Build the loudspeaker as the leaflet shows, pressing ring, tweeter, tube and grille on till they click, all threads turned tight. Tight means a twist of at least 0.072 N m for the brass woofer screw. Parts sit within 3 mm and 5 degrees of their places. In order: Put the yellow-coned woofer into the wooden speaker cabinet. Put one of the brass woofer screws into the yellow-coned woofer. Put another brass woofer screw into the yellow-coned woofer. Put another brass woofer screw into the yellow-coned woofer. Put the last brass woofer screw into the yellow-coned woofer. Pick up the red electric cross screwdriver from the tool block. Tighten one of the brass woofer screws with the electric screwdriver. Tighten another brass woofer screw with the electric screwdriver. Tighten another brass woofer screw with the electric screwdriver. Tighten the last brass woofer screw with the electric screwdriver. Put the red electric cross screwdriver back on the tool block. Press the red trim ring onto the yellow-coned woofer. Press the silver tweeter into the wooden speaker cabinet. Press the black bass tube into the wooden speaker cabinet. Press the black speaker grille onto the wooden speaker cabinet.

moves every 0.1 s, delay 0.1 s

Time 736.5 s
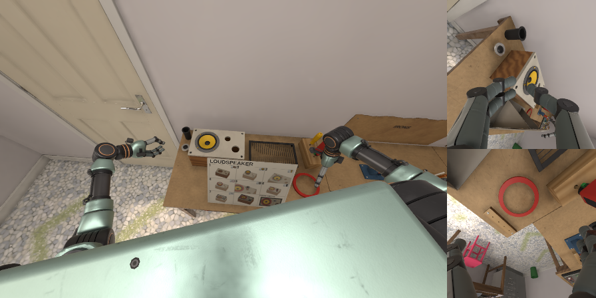C559 R622677317520597486567496574126t500405632i512593634m488594634e628587256 L421660348557561555544421543016t500517645i512484647m488483647e411622240

R505549496510510512500
R506549499510509511500
R505547500509507510500
R503544500507506508500
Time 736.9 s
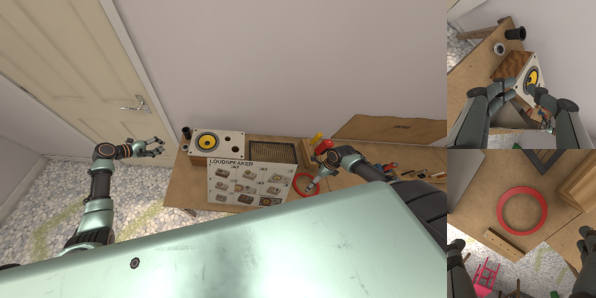C559 R624695317505600496576499565126t500405632i512593634m488594634e622597251 L421660348557561555544421543016t500517645i512484647m488483647e411622240

R502533500505504505500
R501522500
R500510499
R499502499
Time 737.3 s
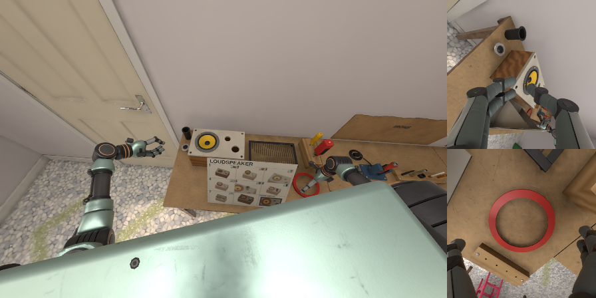C559 R624706317500600500578500563126t500405632i512593634m488594634e616604251 L421660348557561555544421543016t500517645i512484647m488483647e411622240

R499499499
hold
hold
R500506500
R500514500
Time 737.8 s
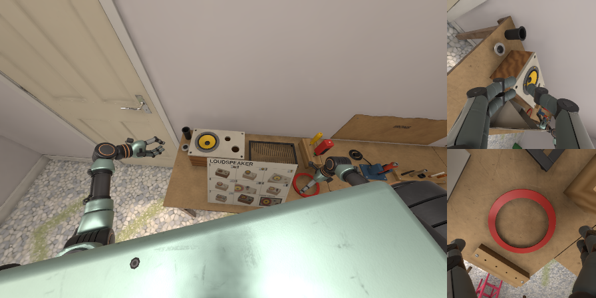C559 R624707318501600500578500563126t500405632i512593634m488594634e615605252 L421660348557561555544421543016t500517645i512484647m488483647e411622240

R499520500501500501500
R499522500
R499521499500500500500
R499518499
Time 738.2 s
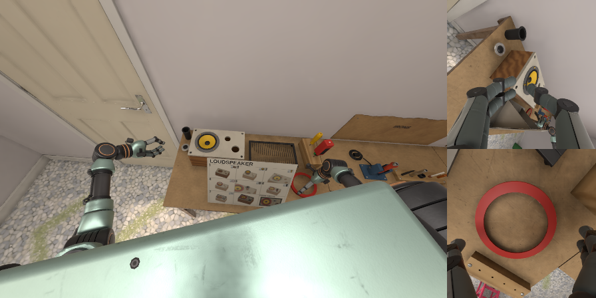C559 R624715318499600500578500563126t500405632i512593634m488594634e609611255 L421660348557561555544421543016t500517645i512484647m488483647e411622240

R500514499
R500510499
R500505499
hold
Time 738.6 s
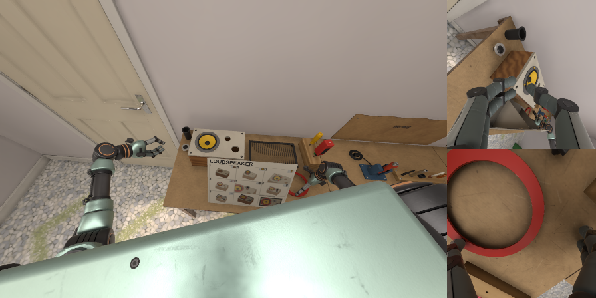C559 R624721318499600500578501563126t500403630i512593634m488594634e605613259 L421660348557561555544421543016t500517645i512484647m488483647e411622240

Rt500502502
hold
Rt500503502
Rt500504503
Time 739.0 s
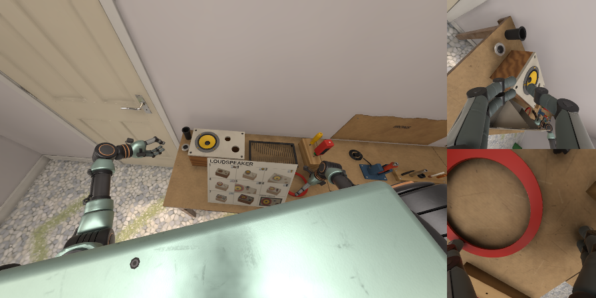C559 R624721318499600499578501563126t500403630i512593634m488594634e605613259 L421660348557561555544421543016t500517645i512484647m488483647e411622240

hold
Rt500504503
R500500499t500505503
R501496499
R501491499t500505504
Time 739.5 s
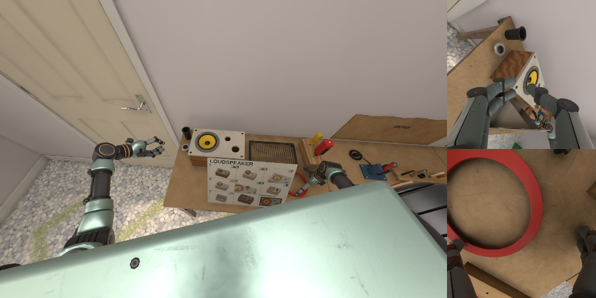C559 R624721318499600499578501563126t500405632i512593634m488594634e606613258 L421660348557561555544421543016t500517645i512484647m488483647e411622240

R500485499
R500481499t500499500
R500478499t500497498
R500476499
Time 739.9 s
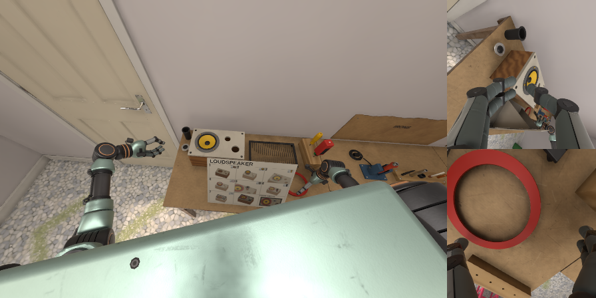C559 R624714318500600500578500563126t500407633i512593634m488594634e611609254 L421660348557561555544421543016t500517645i512484647m488483647e411622240

R499478499
R499482499
R500489499
hold
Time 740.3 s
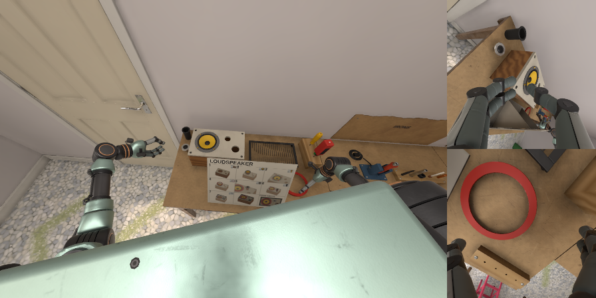C559 R624706318500600500578500563126t500405632i512593634m488594634e616605251 L421660348557561555544421543016t500517645i512484647m488483647e411622240

hold
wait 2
R497496500501507502500
R495494503501515504500
R495497508500525504500
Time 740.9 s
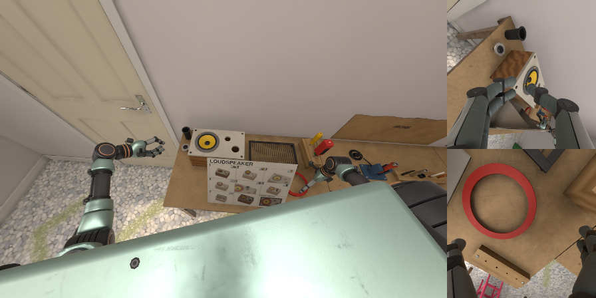C559 R623705318497600501584502554126t500405632i512593634m488594634e617604251 L421660348557561555544421543016t500517645i512484647m488483647e411622240

R493502512500530502500
R485503512500524498500
R478499508499511495500
R471491498499492496500
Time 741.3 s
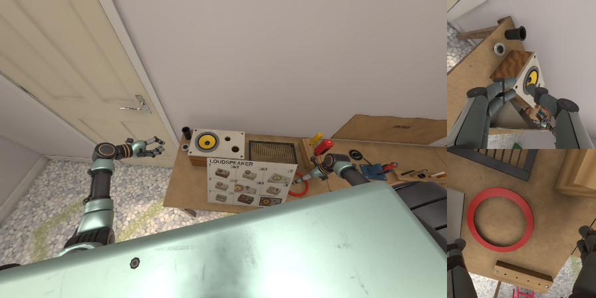C559 R619706323498600501597502526126t500405632i512593634m488594634e612608254 L421660348557561554544421543016t500517645i512484647m488483647e411622240

R470487489499478498500
R478496487500480500500
R489508493500490501500
R497509497500496500500
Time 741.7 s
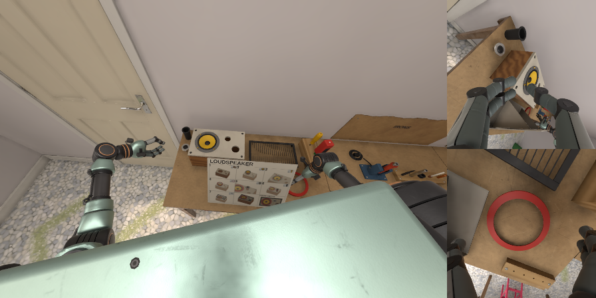C559 R609705320500600500588500547126t500405632i512593634m488594634e611609250 L421660348557561555544421543016t500517645i512484647m488483647e411622240

hold
R500500500500500500500
hold
hold
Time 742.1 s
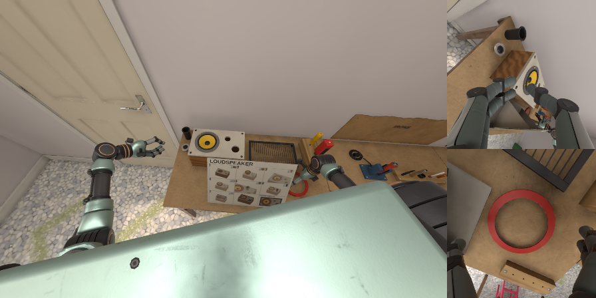C559 R608706320500600500588500548126t500405632i512593634m488594634e610610249 L421660348557561554544421543016t500517645i512484647m488483647e411622240

R500506499
R500514500
R499520501
R499522501
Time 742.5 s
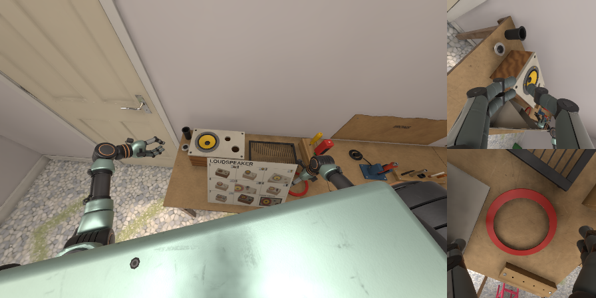C559 R608710320500600500588500548126t500405632i512593634m488594634e606613251 L421660348557561555544421543016t500517645i512484647m488483647e411622240

R499522500
R499519499
R500513498
R500510498
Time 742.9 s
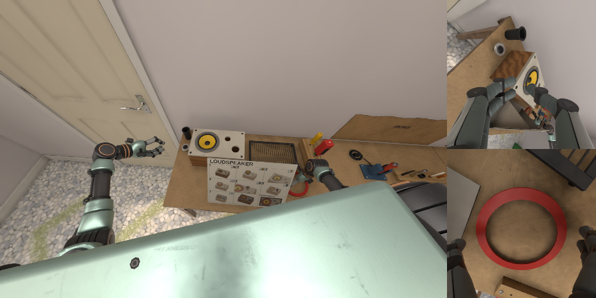C559 R608720320500600500588500548126t500405632i512593634m488594634e601617254 L421660348557561555544421543016t500517645i512484647m488483647e411622240

R500505499
hold
hold
hold
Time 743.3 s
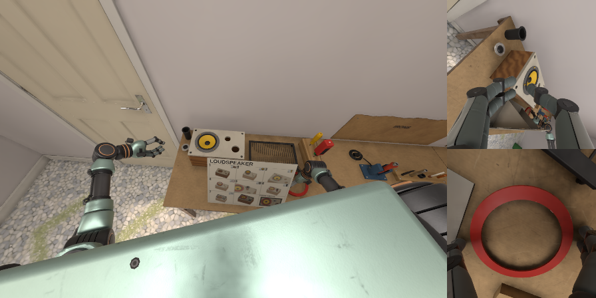C559 R608722320500600500588500548126t500405632i512593634m488594634e600618255 L421660348557561555544421543016t500517645i512484647m488483647e411622240

hold
Rt500506504i500494504m500495503
hold
Rt500505504
Rt500503503i500496503m500495504
Rt500503503i500496503m500495504
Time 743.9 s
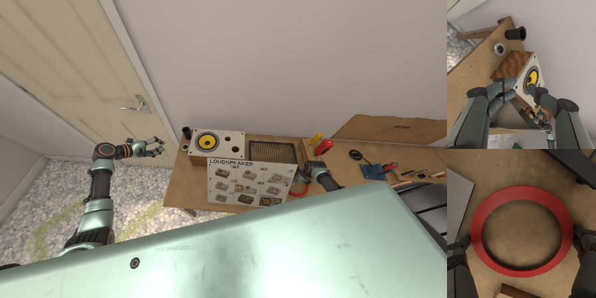C559 R608721320500600500588500548126t500411636i512588638m488589637e600618255 L421660348557561555544421543016t500517645i512484647m488483647e411622240

Rt500505504
Rt500507504i500496503m500494504
Rt500508504i500495503m500493504
Rt500508504i500495503m500493504
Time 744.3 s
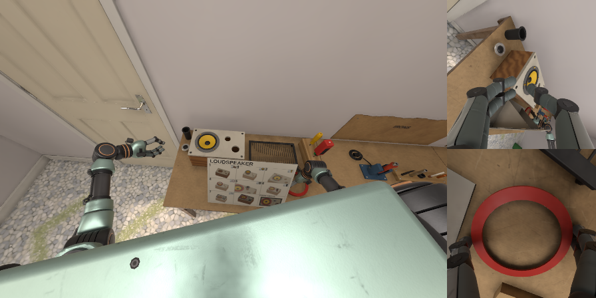C559 R608721320500600500588500548126t500414639i512585640m488585640e600617255 L421660348557561555544421543016t500517645i512484647m488483647e411622240

Rt500501500i500494503m500496502
Ri500499500m500497501
Rt500505503i500496502m500494503
Rt500511506i500493503m500491504
Rt500515507i500490505m500488505
R500496499t500514506 L500498494500502501500
R501487499m500489505 L500497484499505504500
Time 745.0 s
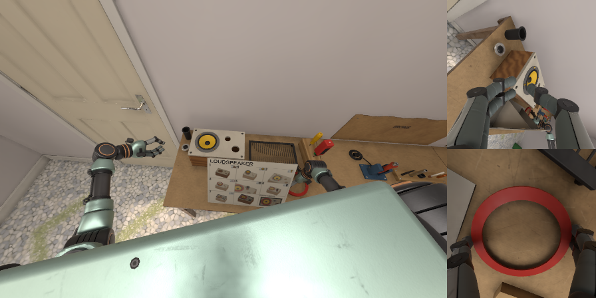C559 R608721321500600500588500548126t500416640i512583641m488583641e601617255 L421660348557561554544421543016t500517645i512484647m488483647e411622240

R502473501499500501500 L499495471497507505500
R504460503498500501500 L497492458494509506500
R505452508497501502500 L496490450493510505500
R507448513496501503500 L495489446492511504500
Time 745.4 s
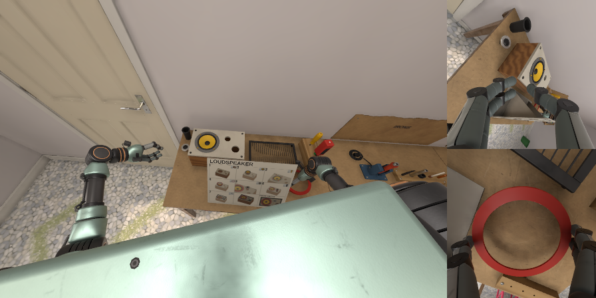C559 R609706322499600498588502547126t500416640i512583641m488583641e609610253 L420658332558570542556428542016t500517645i512484647m488483647e405621229

R504449519 L495490448493511503500
R499452526498499501500 L496491452494513502500
R493455531499497500500 L498492459496515501500
R489456535500495500500 L498494468498515500500
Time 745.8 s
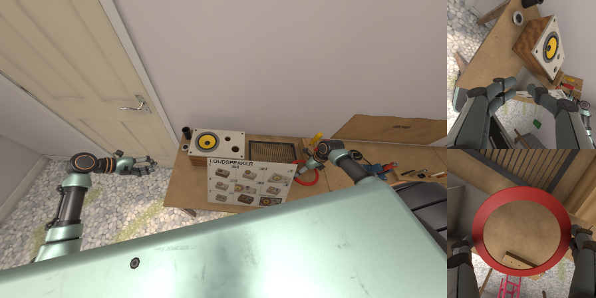C559 R610688331497600495588505548126t500416640i512583641m488583641e616603260 L419654313561575527565434538016t500517645i512484647m488483647e394615218

R487458534501494499500 L498496481500510499500
R486458533502494499500 L499498492500505499500
R488454529502495499500
R493451521502495499500
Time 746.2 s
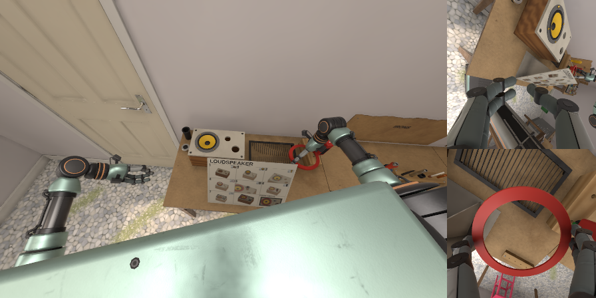C559 R605670345498600496583504555126t500416640i512583641m488583641e614602270 L418653306564575519569434530016t500517645i512484647m488483647e392613216

R499449511502496499500
R504449500502498499500
R507455494
R507469491
